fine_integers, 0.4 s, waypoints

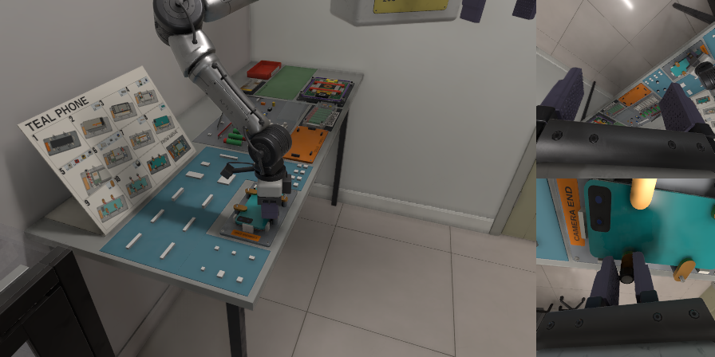R 330 -429 849, 0 0 -100, -96 28 0, 20. L 444 -66 1290, 0 0 -100, 0 -100 0, 94. Base. Camera 1007 -599 1413, -80 20 -56, 24 97 0
33041,-42881,84942,-18897,25086,-55,2013,44352,-6611,129012,31409,0,-8,9400,0,0,0

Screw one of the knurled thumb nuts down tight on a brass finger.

33466,-41711,84951,-18902,25086,-60,2013,44376,-6584,129024,31412,-3,-5,9400,4,6,1
